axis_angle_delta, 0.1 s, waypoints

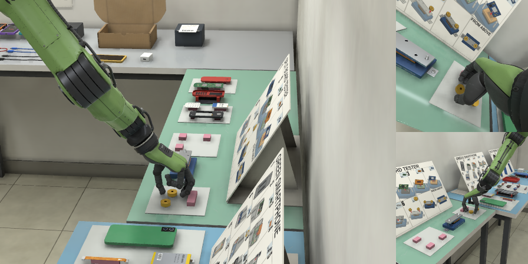R 184 -520 21, 0 1 -100, 7 -100 -1, 38, tips 15 20 124, 24 73 125, 6 73 125, -10 40 66. Base. Camera -1255 -899 869, 89 19 -42, 20 -98 -2

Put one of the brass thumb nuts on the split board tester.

position: 0.0 0.0 -0.1; rotation: -0.93 -0.28 0.23 0.2; gripper: 3.8; thumb: 0.0 0.0 0.0; index: 0.0 -0.1 0.0; middle: 0.0 -0.1 0.0; ring: 0.0 0.0 0.0
base: 0.0 0.0 -0.1
